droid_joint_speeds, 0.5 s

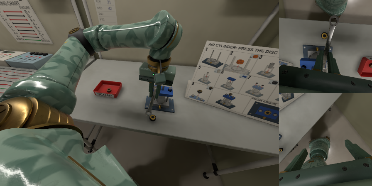R joints 146 45 -102 100 -104 129 -171, 464 -228 263, 0 0 -100, 0 -100 0, 110. L joints 117 49 -84 124 148 -121 -40, 420 188 130, 0 -1 -100, -38 92 -1, 13. Torso joints 217. Base. Head 42 44. Camera 182 54 394, 54 48 -69, 67 -75 0

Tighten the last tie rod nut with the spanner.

[0.00, 0.00, 0.00, 0.00, 0.00, 0.00, 0.00, 0.00, -0.23, 0.21, 0.28, 0.05, 0.13, -0.29, -1.12, 1.00, 0.000, 0.000, 0.000, 0.000, 0.00, 0.00]
